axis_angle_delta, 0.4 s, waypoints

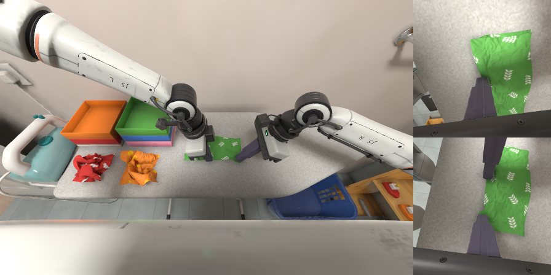R 366 -119 897, 1 42 -91, 100 -1 0, 0. L 366 -7 897, 0 -23 -97, 100 0 0, 0. Base. Head 0 55. Camera 142 0 1342, 57 0 -82, 0 -100 0

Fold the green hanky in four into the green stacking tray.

right position: 0.0 0.1 -0.3; rotation: 0.48 0.86 0.16 0.1
left position: 0.1 1.2 -0.1; rotation: 1.00 -0.01 0.01 3.2
base: 0.0 0.0 0.0
head: -0.1 -0.1
